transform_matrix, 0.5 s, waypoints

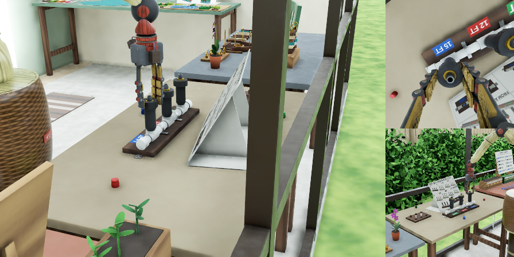R 538 26 160, 0 0 -100, 67 74 0, 49. Base. Camera 797 -1336 633, -8 92 -38, 100 9 -1
matrix: -0.738 0.674 0.000 0.538 0.674 0.738 0.000 0.026 0.000 0.000 -1.000 0.160; gripper: 0.049
base: 0.000 0.000 0.000

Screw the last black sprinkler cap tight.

matrix: 0.329 0.944 -0.001 0.538 0.944 -0.329 0.000 0.026 -0.001 -0.001 -1.000 0.161; gripper: 0.040
